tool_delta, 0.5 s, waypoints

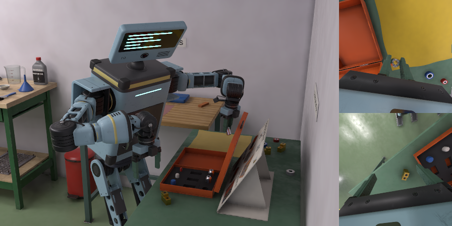R -90 732 1468, 0 100 1, 67 0 74, 110. L 293 724 1923, -11 99 9, 68 1 73, 24. Base. Camera 1739, 0 32 95, 100 0 0

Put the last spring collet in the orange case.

R500500500 L490391499485503597492 B500500500
